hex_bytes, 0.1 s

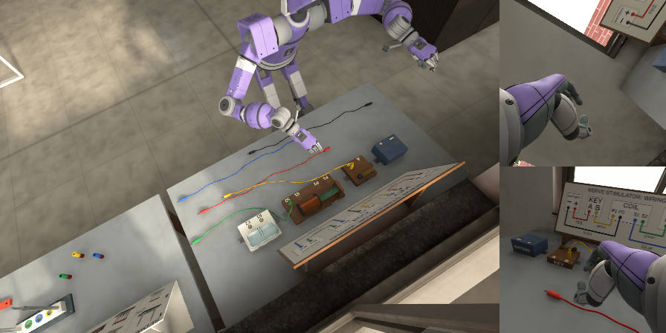R 178 1064 628, 49 87 5, 49 -23 -84, 14, tips 17 27 106, 17 67 107, 7 43 74, -10 40 66. L 654 914 881, 58 77 -26, -25 47 84, 14, tips 17 -27 107, 18 -67 108, 6 -44 74, -10 -40 66. Base. Camera 1158, -10 88 45, 99 12 0

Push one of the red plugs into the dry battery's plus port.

7E47ED84C8568AD872DC1800800800800800800800800800800800800800800800800800800DBF800800800800800800800800800800800800800800800
